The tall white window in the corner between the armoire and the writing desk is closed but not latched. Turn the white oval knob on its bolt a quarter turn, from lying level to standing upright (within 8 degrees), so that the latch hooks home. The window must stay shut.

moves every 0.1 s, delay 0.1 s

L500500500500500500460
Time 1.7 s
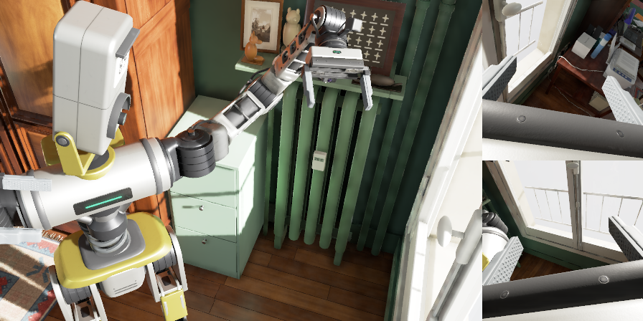C541 R424645381596523515518490402110e335689349 L551646452503539408401488492110e516686522

L501501497501499498460
L503503492503497495460
L505506485506495492487
L507509480509493489500
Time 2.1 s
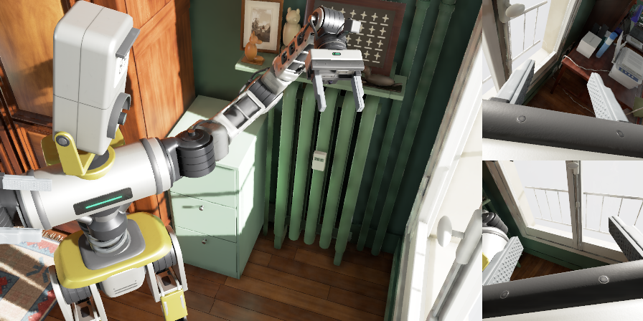C541 R424645381596523515518490402110e335689349 L552647449508541409401493489064e516685522

L509510477510492487500
L509510477510492486500
L509510477510493486500
L509510477510493486500
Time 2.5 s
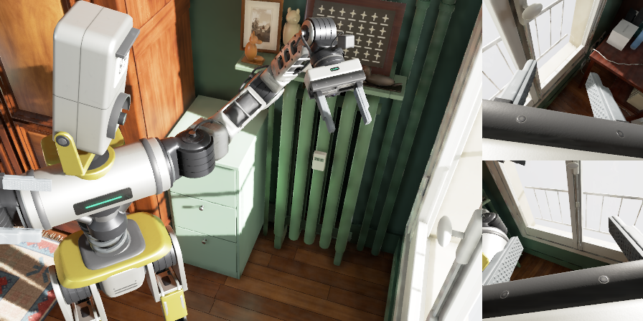C541 R424645381596523515518490402110e335689349 L556651440526551418404515478064e517681521

L510510477510493486500
L509509477510494485500
L509509477510494485500
L509509478510494485500e512488488
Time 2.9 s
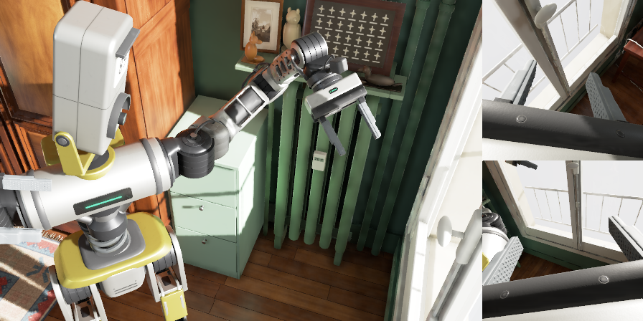C541 R424645381596523515518490402110e335689349 L560655430545555430412539473064e519675519

L510509478510494485500
L510509478510495485500
L509509479510496485500
L509509480510496485500
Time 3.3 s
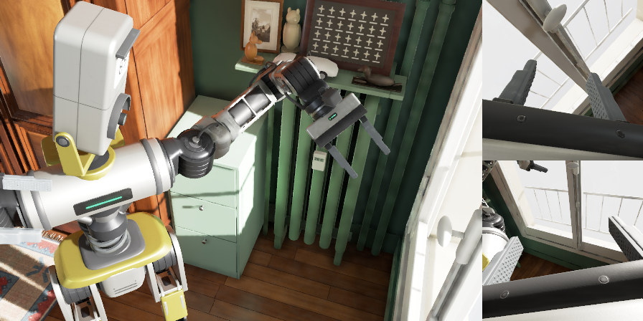C541 R424645381596523515518490402110e335689349 L564659420563553442425561474064e525670513

L510509479509496484500
L510509479509496484500
L510508480509496484500
L510508481509496484500e522507473
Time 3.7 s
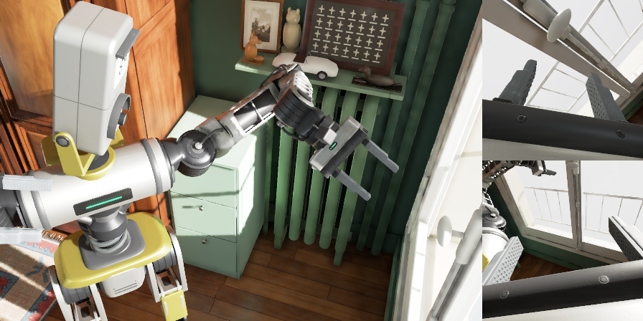C541 R424645381596523515518490402110e335689349 L568663411577544453443580481064e532667505

L509508482508497484500e520511473
L509507483507498484500e516511476
L510507484507498483500e510502482
L510507484507498483500e503485486
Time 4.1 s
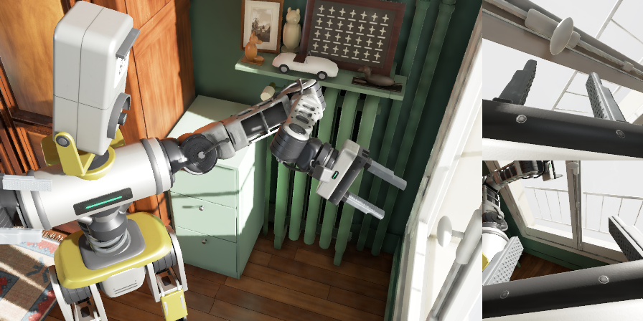C541 R424645381596523515518490402110e335689349 L572666404587529461464593488064e540670494

L509508484507498483500e500476487
L509508485506498482500
L508508487505499484500
L507506490504500487500e500485488
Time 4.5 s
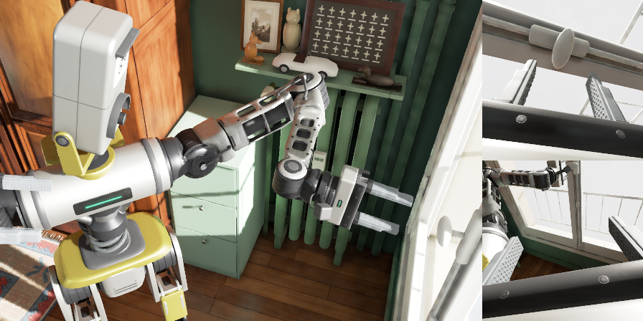C541 R424645381596523515518490402110e335689349 L576669398594509466490599497064e541662487

L504504494503500491500e498485490
hold
hold
hold
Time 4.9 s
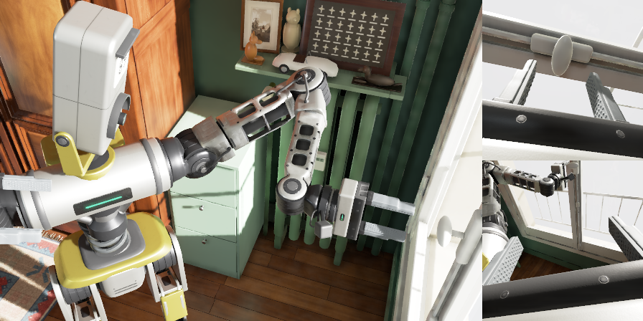C541 R424645381596523515518490402110e335689349 L578671395594500466500600500064e540657483

hold
hold
L516500495e498493496
L531499490e497486491
L537500487e497485488
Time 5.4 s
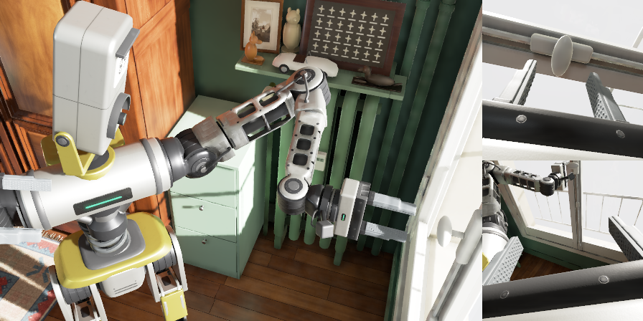C541 R424645381596523515518490402110e335689349 L580671395594500466500600500064e540656483

L534500487e498487486
L526500490e499491488
L518499493e500494492
L509500497e500498496
